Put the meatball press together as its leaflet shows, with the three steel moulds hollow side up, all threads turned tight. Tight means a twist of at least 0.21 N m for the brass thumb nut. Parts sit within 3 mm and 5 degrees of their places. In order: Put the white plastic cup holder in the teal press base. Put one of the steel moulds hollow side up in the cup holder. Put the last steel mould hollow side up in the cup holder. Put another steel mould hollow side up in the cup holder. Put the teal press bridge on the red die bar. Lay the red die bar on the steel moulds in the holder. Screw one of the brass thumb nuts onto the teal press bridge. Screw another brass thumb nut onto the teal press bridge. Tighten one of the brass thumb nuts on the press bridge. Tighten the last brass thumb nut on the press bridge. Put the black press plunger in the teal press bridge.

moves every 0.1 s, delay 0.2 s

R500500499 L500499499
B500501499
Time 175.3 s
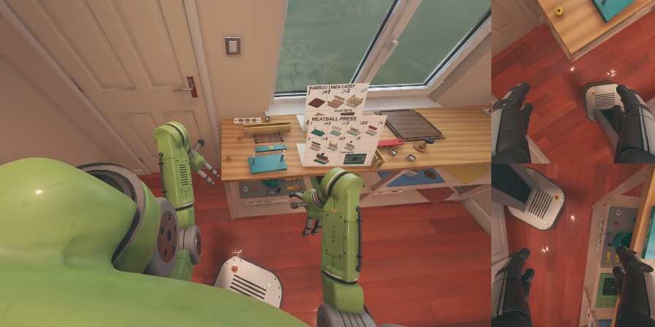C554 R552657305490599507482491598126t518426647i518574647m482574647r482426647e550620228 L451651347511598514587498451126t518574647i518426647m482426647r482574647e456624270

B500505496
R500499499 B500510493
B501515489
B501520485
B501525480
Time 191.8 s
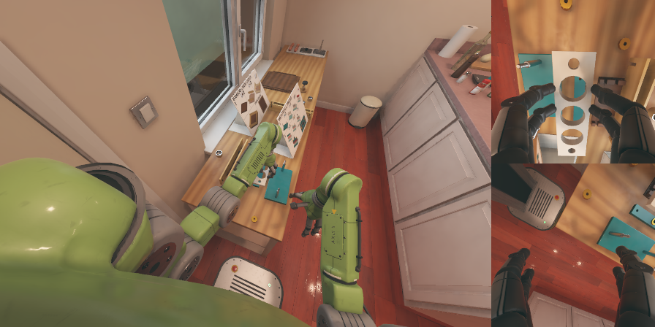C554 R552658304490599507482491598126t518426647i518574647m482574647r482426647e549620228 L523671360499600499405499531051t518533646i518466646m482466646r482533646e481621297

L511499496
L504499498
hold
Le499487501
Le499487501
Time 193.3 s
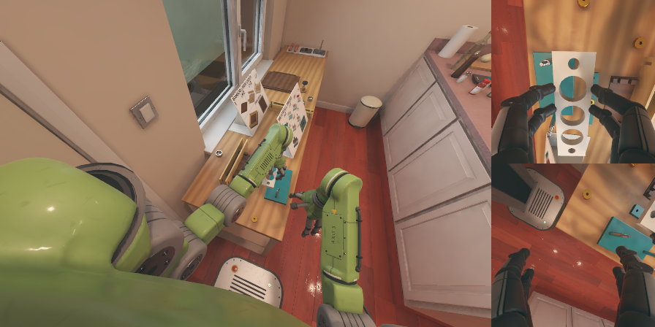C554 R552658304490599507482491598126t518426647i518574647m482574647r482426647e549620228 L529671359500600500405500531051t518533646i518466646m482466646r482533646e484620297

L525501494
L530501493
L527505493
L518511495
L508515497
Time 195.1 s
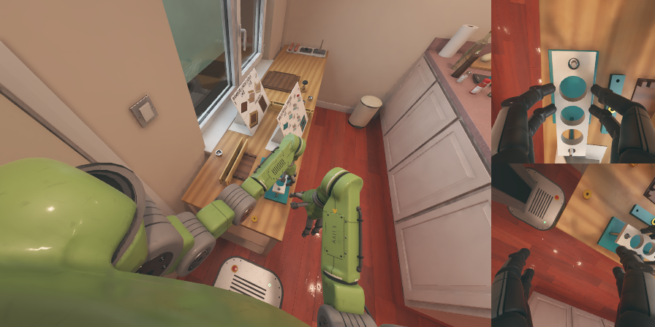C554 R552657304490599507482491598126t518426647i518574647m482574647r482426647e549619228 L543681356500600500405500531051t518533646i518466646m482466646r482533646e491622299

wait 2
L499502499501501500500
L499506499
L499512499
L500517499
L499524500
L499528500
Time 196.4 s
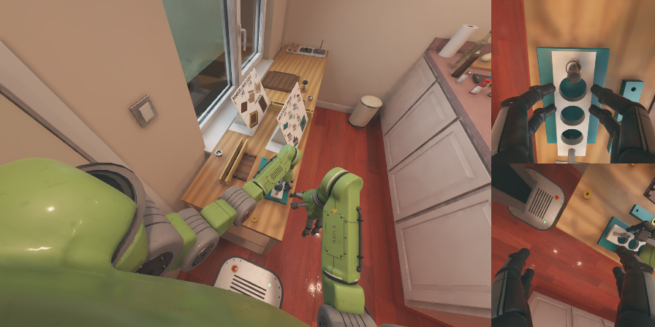C554 R552657304490599507482491598126t518426647i518574647m482574647r482426647e549619228 L543699356499600500405499531051t518533646i518466646m482466646r482533646e491626299

hold
hold
hold
Lt500481495i500529492m500529492r500472492
Lt500493499i500510499m500510499r500490499
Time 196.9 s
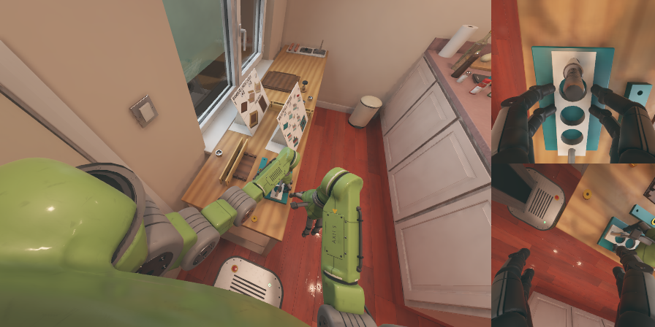C554 R552657305490599507482491598126t518426647i518574647m482574647r482426647e549619228 L543700356500600501405500531053t518534646i518465646m482465646r482534646e492627300

Lt500501500i500499500m500499500r500501500
Lt500501500i500499500m500499500r500501500
Lt500502500i500499500m500499500r500501500
Lt500502500i500499500m500499500r500502500
Lt500505500i500495500m500495500r500506500
Lt500510500i500488500m500488500r500511500
Lt500511501i500485500m500485500r500511500
Li500486500m500487500
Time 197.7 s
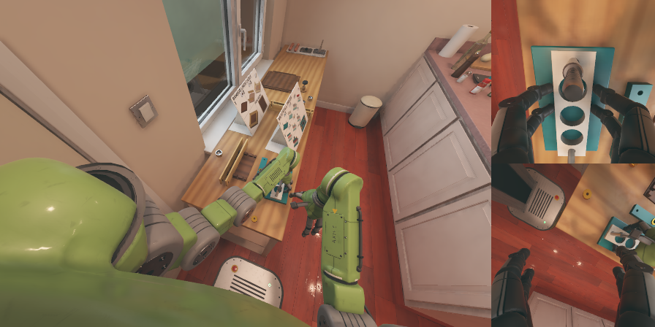C554 R552657304490599507482491598126t518426647i518574647m482574647r482426647e549619228 L543701356500600501405500531062t518539646i518461646m482461646r482539646e491627299

Li500490500m500494500
Lt500501500i500495500m500501500
Li500498500m500504500
Li500502500m500504500
Li500505500m500504500
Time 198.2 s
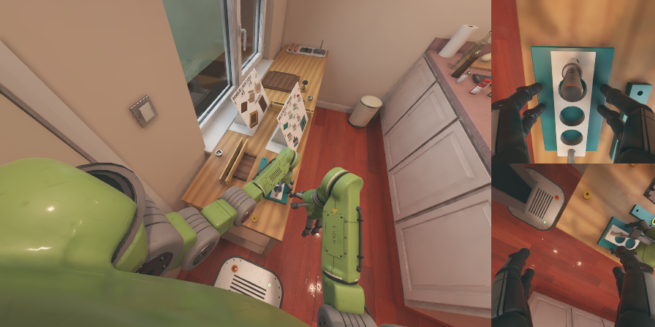C554 R552657304490599507482491598126t518426647i518574647m482574647r482426647e549619228 L543701356500600501405500531087t518548647i518445646m482450646r482548646e491627299

L499498499i500506500
L499496499
L499487500500501500500m500500501
L498475501500503501500m500499500
L492461505502510502500
L485453509503517504500
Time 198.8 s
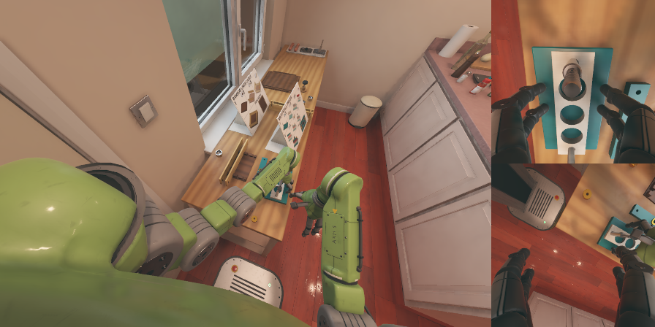C554 R552657304490599507482491598126t518426647i518574647m482574647r482426647e549619228 L543697356500600501405499532082t518549647i518451646m482452647r482548646e491626299

Re500501501 L479449514504524506500e496481501
L474451518504527508500
L466461523504529509500
L459474527504529510500
L454485532503529510500
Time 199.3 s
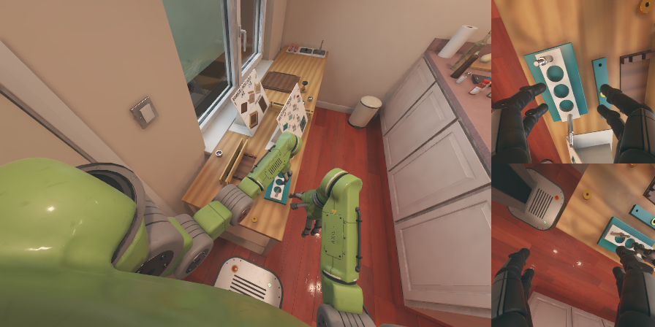C554 R552658304490599507482491598126t518426647i518574647m482574647r482426647e549621228 L531674365492599510427487567082t518549647i518451646m482451646r482548646e488620299

L452493534502528510500
L452498534502526511500
L452499533502525511500
L452499533501525511500
L452499533501525512500
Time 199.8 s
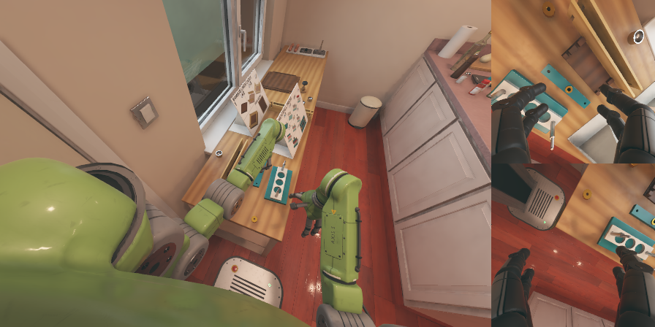C554 R552658304490599507482491598126t518426647i518574647m482574647r482426647e549621228 L510670380483597519466476591082t518549647i518451646m482451646r482548646e481617303

L452499533501525512500
L452499533500525512500
L452499533500525513500
L453500533500524514500
L453502533499524514500
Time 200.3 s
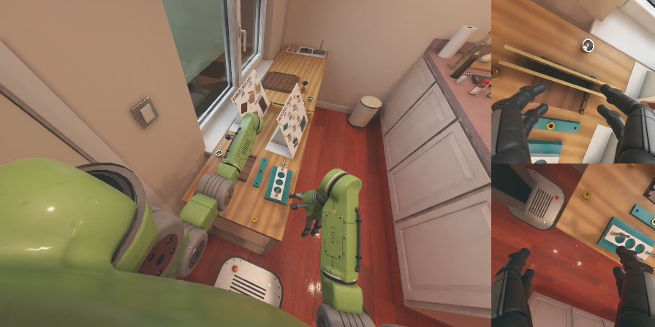C554 R552658304490599507482491598126t518426647i518574647m482574647r482426647e549621228 L485670398474593528514475596082t518549647i518451646m482451646r482548646e474616309

L454506532498524515500
L459514528498524515500
Re500501501 L466522524499522515500e491499511
L475526517499519513500
L483525512499515510500
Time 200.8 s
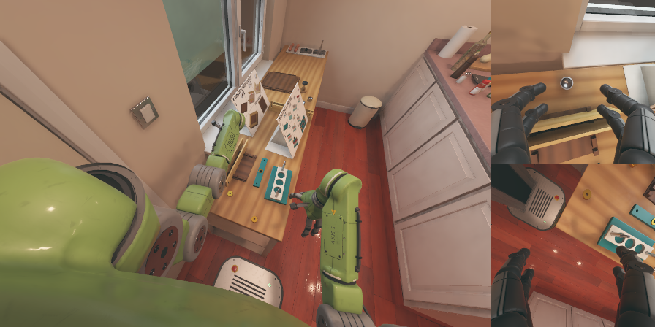C554 R552658304490599507482491598126t518426647i518574647m482574647r482426647e550621227 L462674415466586537558488581082t518549647i518451646m482451646r482548646e468615316

L490520507499511507500
L494513504500507505500
L497507500
hold
hold
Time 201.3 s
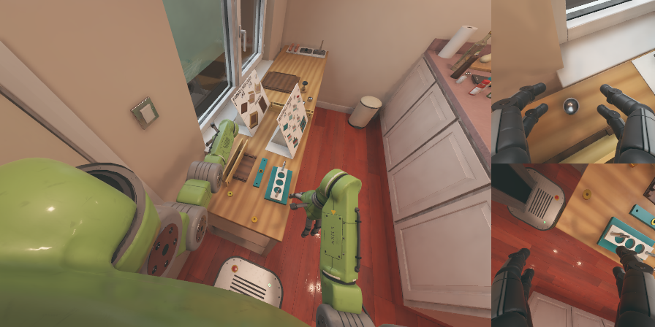C554 R552658304490599507482491598126t518426647i518574647m482574647r482426647e550622227 L455685420462582542574500567082t518549647i518451646m482451646r482548646e467616319

hold
hold
hold
L501499499
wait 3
L500503499t500495500i500506500m500506500r500494500e500506501
L500508499t500489500i500512500m500512500r500488500e500507502
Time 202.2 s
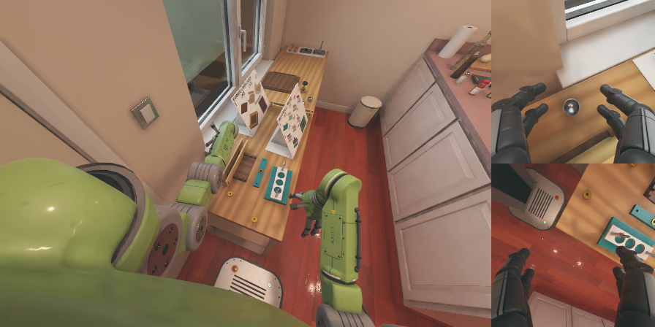C554 R552658304490599507482491598126t518426647i518574647m482574647r482426647e550622228 L455685420462582543574500567082t518549647i518451646m482451646r482548646e467616319

L499511498t500489500i500512500m500512500r500488500e500504503
L499510499t500496500i500505500m500505500r500495500
L499512499t500496500i500504500m500504500r500496500
L500512499t500494499i500509499m500509499r500491499
L500513498t500498500i500502500m500502500r500498500
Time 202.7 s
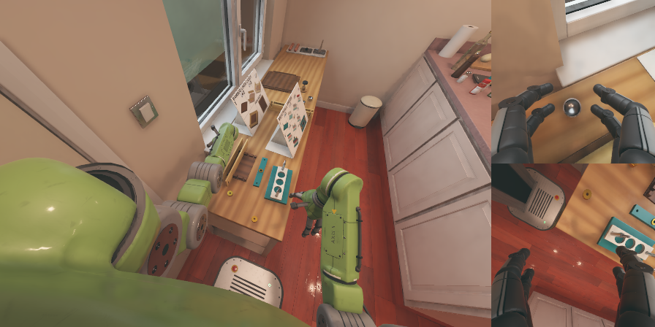C554 R552657304490599507482491598126t518426647i518574647m482574647r482426647e550621228 L454690420461582543574500567058t518537647i518463646m482464646r482536646e467617320

L500514499t500493499i500509499m500509499r500491499
L499515499t500501501i500498501m500497501r500503501
L499515499500500500500t500502500
L500513498
L500510498i500498500m500498500r500502500
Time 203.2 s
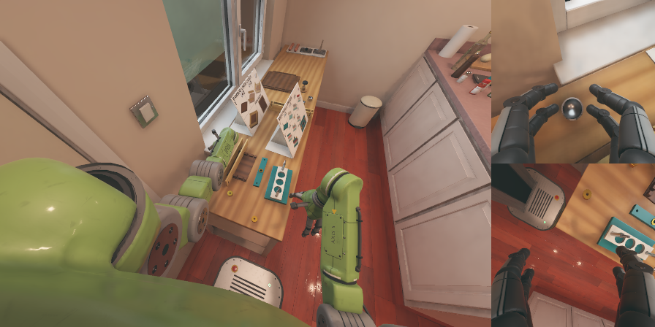C554 R552657304490599507482491598126t518426647i518574647m482574647r482426647e550621228 L454697420461582543574500567051t518534647i518467647m482467647r482533647e467617322

L500505498
L500501499
hold
hold
hold
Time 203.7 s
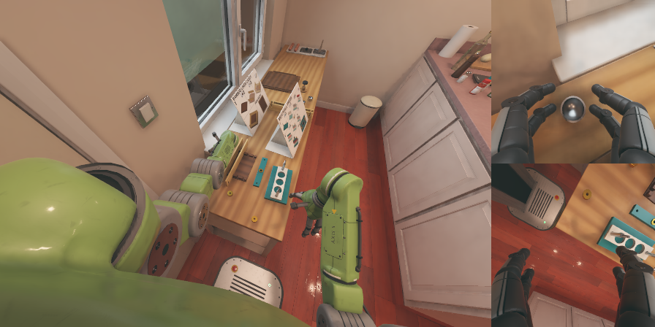C554 R552657304490599507482492598126t518426647i518574647m482574647r482426647e550621228 L454700420461582543574500567054t518535646i518465647m482465647r482535647e467617324

Lt500497500i500503500m500503500r500497500
Lt500492500i500509500m500509500r500491500
Lt500498500i500503500m500503500r500497500
Lt500492498i500512497m500512497r500488497
Lt500496500i500504500m500504500r500496500
Li500504500m500504500r500496500
Lt500501501m500502500r500498500
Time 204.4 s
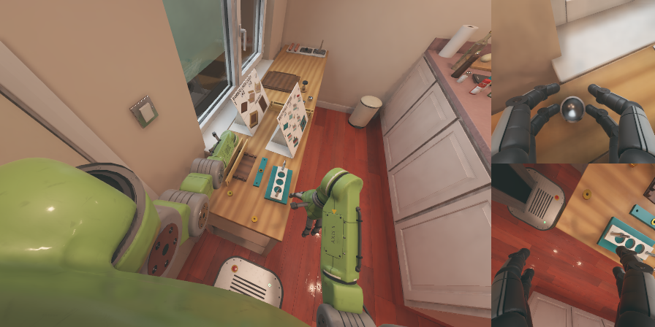C554 R552657304490599507482492598126t518426647i518574647m482574647r482426647e550621228 L454701420461582543574500567035t518526646i518476645m482473646r482527646e467617323

Lt500494498i500511497m500512497r500488497
Lt500486496i500520493m500522493r500478493
Lt500484494i500522491m500526490r500474490
L500497498t500504502i500490503m500501500r500499500
L500488498
L500476499t500510504i500483506m500502501
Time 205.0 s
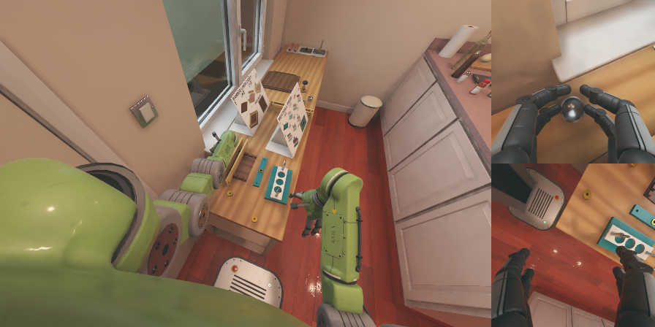C554 R552657304490599507482492598126t518426647i518574647m482574647r482426647e550621228 L454700420461582543574500567002t518513642i518495639m482475646r482525646e467618323

L500461499m500503500r500497500
L501451498m500504500
L504445498499501500500m500504499r500496500
L509446495498503500500m500505499
L521455489497507500500r500495499
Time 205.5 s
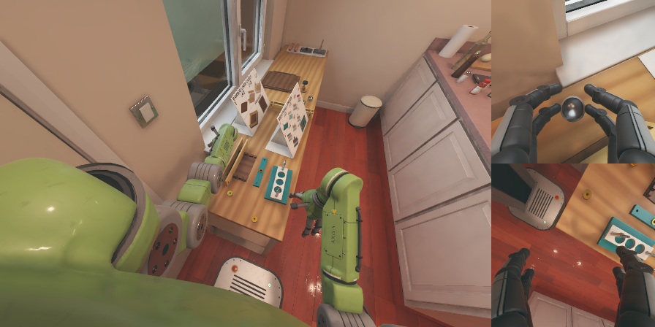C554 R552657304490599507482492598126t518426647i518574647m482574647r482426647e550621228 L454684420462582543574500567032t518524647i518476646m482473647r482527647e466616318

L535468482497512499500m500505499
L545483477496515499500m500506499
L549493474496517499500m500506498r500494498
L551498474496518499500
L551500474497518498500m500506498
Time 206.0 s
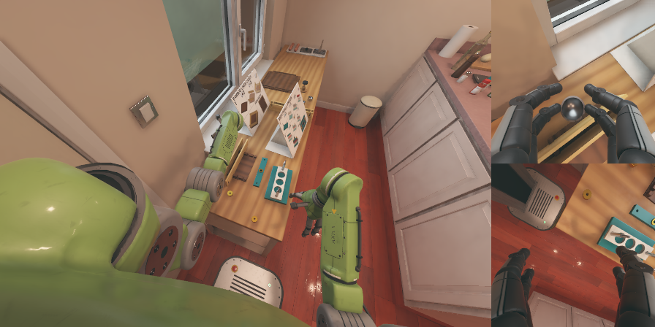C554 R552657304490599507482492598126t518426647i518574647m482574647r482426647e550621228 L470667413471584545585501552032t518524647i518476647m482474647r482526647e470614308

L550500474497518498500m500507498r500493498
L550501474498518498500
L551500475499518499500
L551500474499518499500m500508498r500492498e508500485
Re500500500 L551499474500518499500e507499485
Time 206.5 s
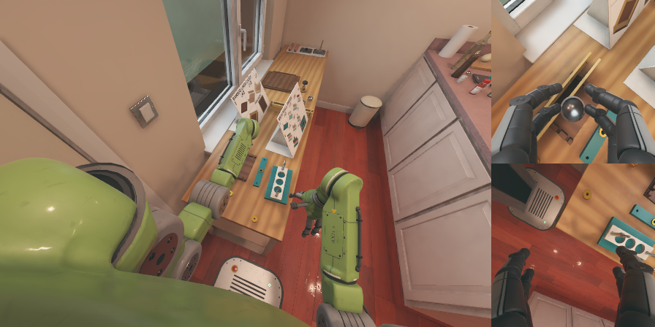C554 R552657304490599507482492598126t518426647i518574647m482574647r482426647e550621228 L499667398490587549598501519032t518524647i518476647m482474647r482526647e474617298

L550500474501518499500
L549501474502518498500r500491498
L550500475502519498500m500509498
L549501474503518499500
L548503475504517499500r500491498
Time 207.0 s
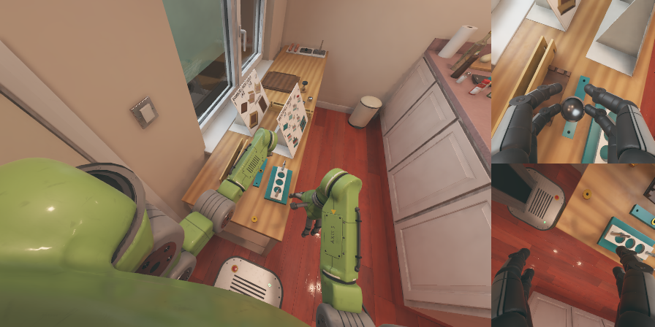C554 R552658304490599507482491598126t518426647i518574647m482574647r482426647e549621228 L523668387505586551600499490032t518524647i518476647m482474647r482526647e477619290

L543512477504516499500m500510498r500490498
L536520481503513499500
L526528486502510499500
L517533491502507499500
L509533495m500511497r500489497
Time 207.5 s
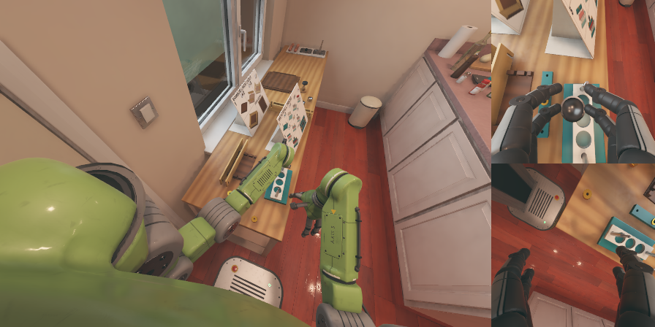C554 R552658305490599507482491598126t518426647i518574647m482574647r482426647e549621228 L547676376520583552593501463032t518524647i518476647m482474647r482526647e481623287

L504531497
L501523498501501499500
L499516499
L498508499r500488497
Lm500512497
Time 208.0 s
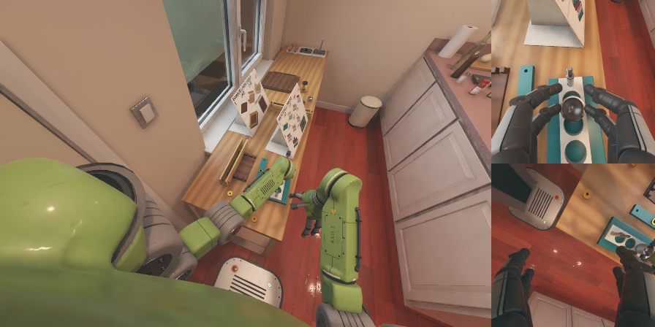C554 R552658304490599507482491598126t518426647i518574647m482574647r482426647e549621228 L550689374523582553591501459032t518524647i518476647m482474647r482526647e481627286

hold
hold
Lm500512496
Lm500513496r500487496
hold
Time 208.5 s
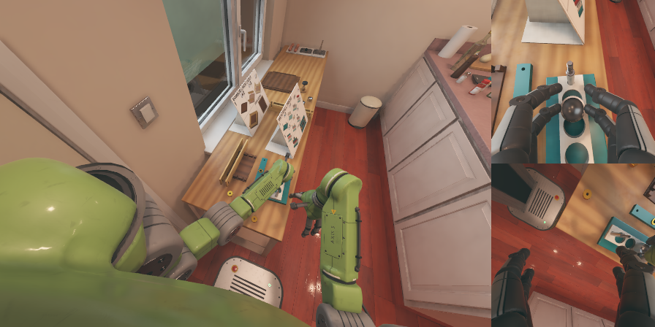C554 R552658304490599507482491598126t518426647i518574647m482574647r482426647e549621228 L549691374523582553591500459032t518524647i518476647m482474647r482526647e481627287

hold
hold
Lm500513496r500486496
hold
Lm500514496
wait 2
L501499506r500485496
L503500512500499499500
L503502512m500515496r500485495
L501505506
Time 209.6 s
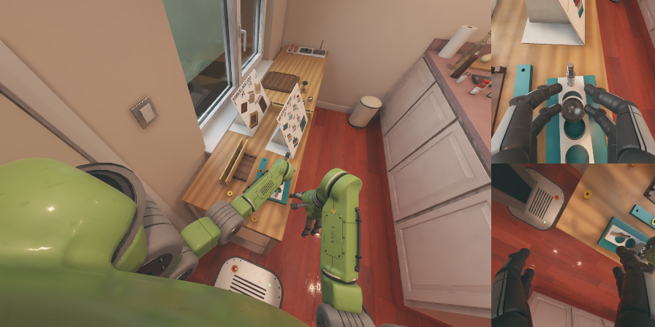C554 R552658305490599507482491598126t518426647i518574647m482574647r482426647e549621228 L550691377523582553591500460032t518524647i518476647m482475647r482526647e483627289

L500506501
L499507499
L499508499r500485495
L499508499m500516495
L500505499
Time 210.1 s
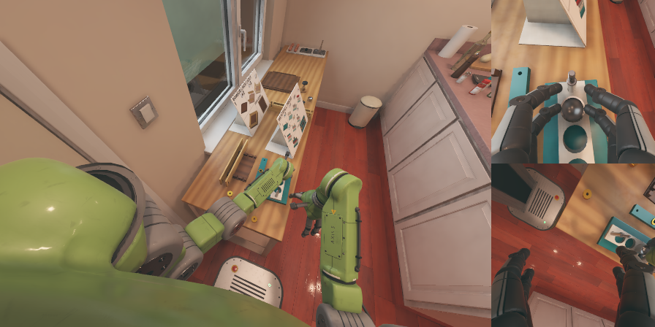C554 R552658304490599507482491598126t518426647i518574647m482574647r482426647e549621228 L550695378523582553592500460032t518524647i518476647m482474647r482525646e484627290

Lr500484495
Lr500484496
Lm500517495
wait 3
Lr500483495
hold
L499500499m500518495
hold
hold
Lt500506500i500494500m500512496r500488496
Lt500512500i500489500m500505497r500495497
Lt500515500i500485500m500498498r500502498
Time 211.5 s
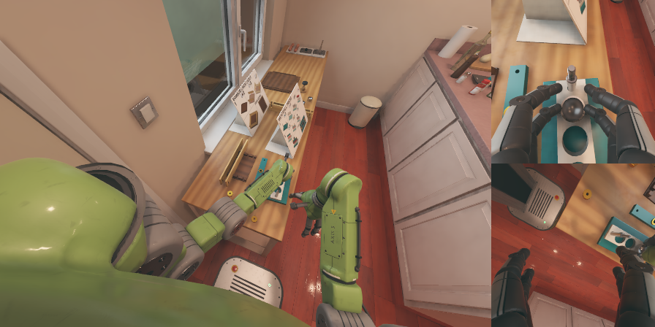C554 R552658304490599507482491598126t518426647i518574647m482574647r482426647e549621228 L551696378523581553592500460033t518524647i518476647m482475647r482525647e484627290

Lt500510500i500489500m500496498r500504498
Lm500494499r500506499
Lm500491501r500508501
Lm500490502r500510502
Lm500492502
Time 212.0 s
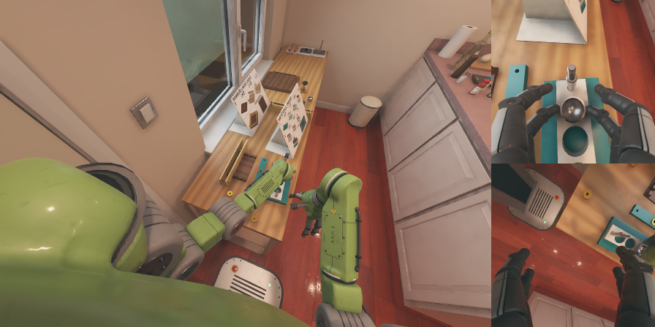C554 R552658304490599507482491598126t518426647i518574647m482574647r482426647e549621228 L550696378523582553592500460063t518540647i518460647m482470645r482531645e484627290

Lr500505501
hold
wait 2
L499498499
hold
L499493499
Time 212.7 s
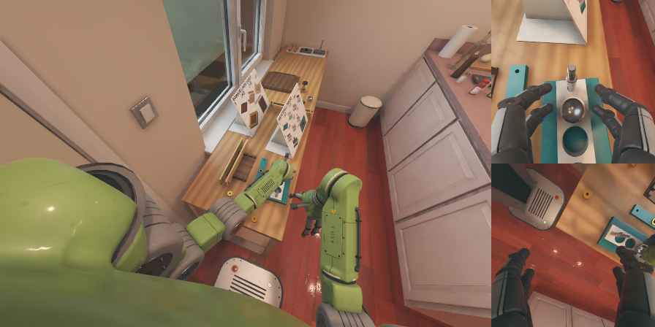C554 R552658304490599507482491598126t518426647i518574647m482574647r482426647e549621228 L551696378523581553592500460064t518540647i518460647m482460647r482540647e484627290

L499483499
L497471494499501499500
L493463484498502498500
L489459474497502497500
L487457469497502496500
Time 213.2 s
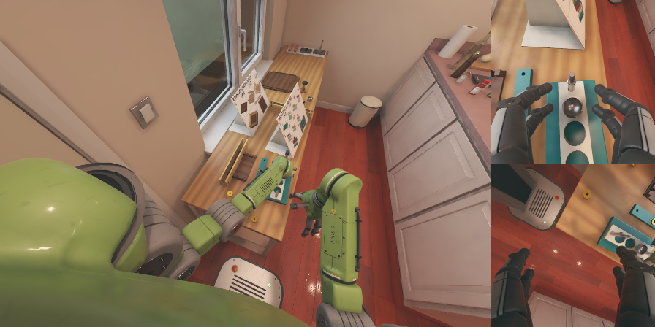C554 R552658304490599507482492598126t518426647i518574647m482574647r482426647e549621228 L549686375525582552591498459064t518540647i518460647m482460647r482540647e481626287

L486457467497503496500
L486457467497503496500
L487458469496503496500
L488461470496503497500
L489466473497502497500
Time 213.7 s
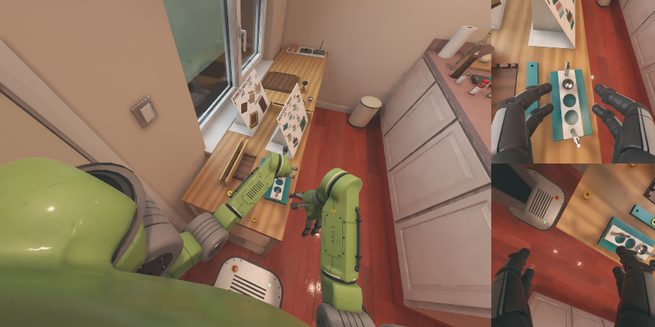C554 R552658305490599507482491598126t518426647i518574647m482574647r482426647e550621228 L543664360534582546589489455064t518540647i518460647m482460647r482540647e469624275

L490472477497502497500e490500489
L492479483e494503494
L495485488498501499500
L497490492
hold
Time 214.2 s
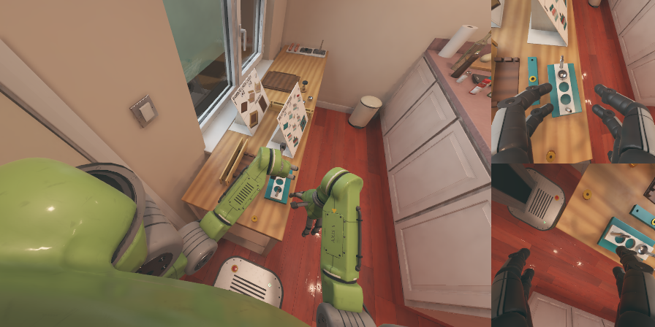C554 R552657305490599507482491598126t518426647i518574647m482574647r482426647e550621229 L539649349539582542586483452064t518540647i518460647m482460647r482540647e464622269

hold
hold
B500498501
B501493504
B502484508
B503475513
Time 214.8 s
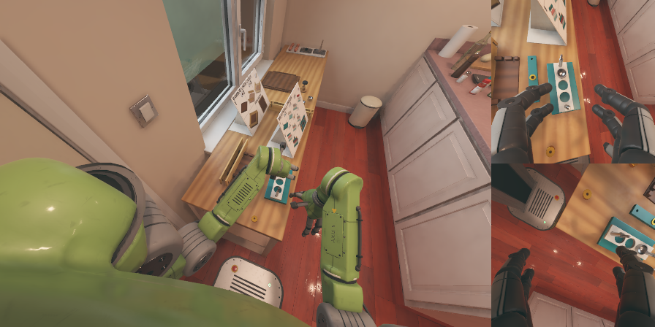C554 R553657305490599507482492598126t518426647i518574647m482574647r482426647e551621228 L539649348539582541586483453064t518540647i518460647m482460647r482540647e465621269

B504467517
B505460521
B507453525
B508446528
B508441531
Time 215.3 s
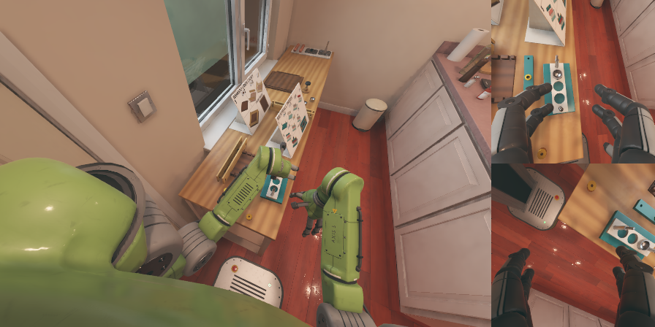C554 R553657305490599507482491598126t518426647i518574647m482574647r482426647e550621229 L539649348539582541586483453064t518540647i518460647m482460647r482540647e465621269

B509438532
B510436534
L501499499 B510434535
B509433535
B509434534
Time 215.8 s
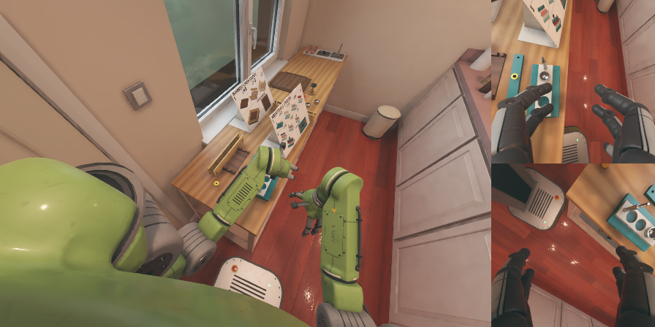C554 R553657305490599507482491598126t518426647i518574647m482574647r482426647e553621229 L539649348539582542586483453064t518540647i518460647m482460647r482540647e467621268

B510436534
B509439533
B508443530
B507448527
B507454524
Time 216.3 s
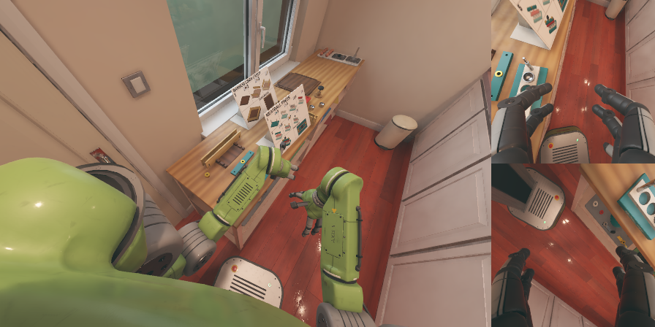C554 R552657305489599507482491598126t518426647i518574647m482574647r482426647e552621229 L538649348539582542586483453064t518540647i518460647m482460647r482540647e466621268

B505461521
B504468517
B503477512
B502485508
hold
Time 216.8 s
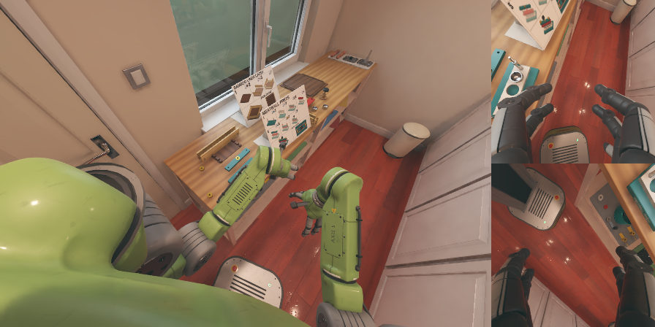C554 R552657305489599507482491598126t518426647i518574647m482574647r482426647e548621229 L538649349539582542586483453064t518540647i518460647m482460647r482540647e463621269

B501497501
B504496502
B508492505
B511489507
B514485509
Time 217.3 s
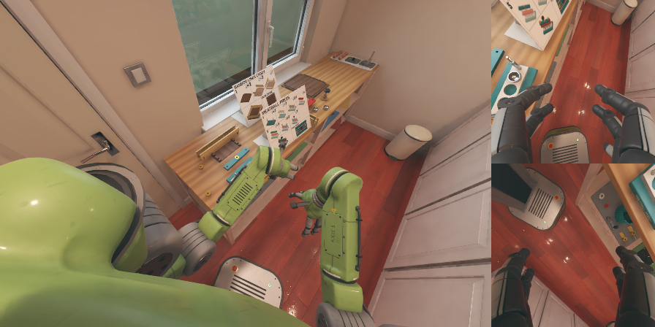C554 R553657305490599507482491598126t518426647i518574647m482574647r482426647e552621229 L539648348539582542586483453064t518540647i518460647m482460647r482540647e466621270

B517481511
B520478513
B522476514
B525473516
B528470518
